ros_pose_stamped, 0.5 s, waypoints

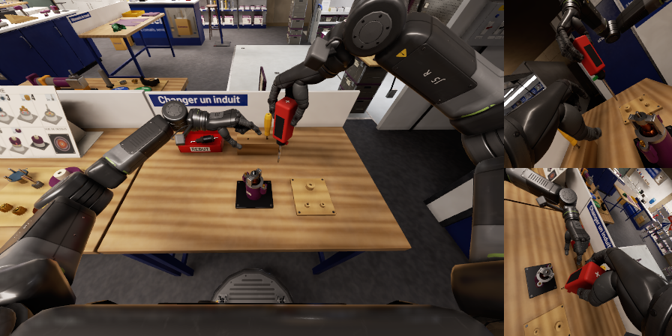R 439 -82 332, 0 0 -100, 71 70 0, 36, tips 16 20 124, 24 71 125, 6 71 125, -10 43 56, -22 41 51. L 493 14 213, -1 -67 -74, -4 74 -67, 47, tips 15 -4 125, 15 -89 126, 6 -44 74, -10 -40 66, -22 -39 60. Base. Head 0 50. Camera 72 1 573, 64 0 -77, 0 -100 0
right_pose: {position: {x: 0.4395, y: -0.0821, z: 0.3325}, orientation: {x: 0.384, y: 0.923, z: -0.002, w: 0.001}}
right_gripper: {position: 0.0359}
right_thumb: {thumb_x: 0.0160, thumb_y: 0.0203, thumb_z: 0.1240}
right_index: {index_x: 0.0240, index_y: 0.0712, index_z: 0.1253}
right_middle: {middle_x: 0.0063, middle_y: 0.0713, middle_z: 0.1249}
right_ring: {ring_x: -0.0103, ring_y: 0.0430, ring_z: 0.0563}
right_little: {little_x: -0.0219, little_y: 0.0414, little_z: 0.0513}
left_pose: {position: {x: 0.4929, y: 0.0139, z: 0.2126}, orientation: {x: 0.018, y: -0.933, z: 0.358, w: 0.012}}
left_gripper: {position: 0.0472}
left_thumb: {thumb_x: 0.0147, thumb_y: -0.0042, thumb_z: 0.1245}
left_index: {index_x: 0.0146, index_y: -0.0893, index_z: 0.1255}
left_middle: {middle_x: 0.0061, middle_y: -0.0436, middle_z: 0.0737}
left_ring: {ring_x: -0.0099, ring_y: -0.0402, ring_z: 0.0658}
left_little: {little_x: -0.0217, little_y: -0.0392, little_z: 0.0598}
base: {forward: 0.0000, left: 0.0000, turn_left: 0.000}
head: {pan: 0.001, tilt: 0.872}

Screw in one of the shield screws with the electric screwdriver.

right_pose: {position: {x: 0.4377, y: -0.0784, z: 0.3334}, orientation: {x: 0.380, y: 0.925, z: 0.002, w: -0.001}}
right_gripper: {position: 0.0209}
right_thumb: {thumb_x: 0.0185, thumb_y: 0.0553, thumb_z: 0.1121}
right_index: {index_x: 0.0223, index_y: 0.0551, index_z: 0.1212}
right_middle: {middle_x: 0.0059, middle_y: 0.0546, middle_z: 0.1183}
right_ring: {ring_x: -0.0107, ring_y: 0.0424, ring_z: 0.0561}
right_little: {little_x: -0.0214, little_y: 0.0411, little_z: 0.0516}
left_pose: {position: {x: 0.4994, y: 0.0142, z: 0.2142}, orientation: {x: -0.021, y: -0.923, z: 0.384, w: 0.009}}
left_gripper: {position: 0.0473}
left_thumb: {thumb_x: 0.0147, thumb_y: -0.0045, thumb_z: 0.1245}
left_index: {index_x: 0.0146, index_y: -0.0895, index_z: 0.1255}
left_middle: {middle_x: 0.0061, middle_y: -0.0436, middle_z: 0.0738}
left_ring: {ring_x: -0.0099, ring_y: -0.0403, ring_z: 0.0654}
left_little: {little_x: -0.0215, little_y: -0.0392, little_z: 0.0599}
base: {forward: 0.0001, left: 0.0000, turn_left: 0.000}
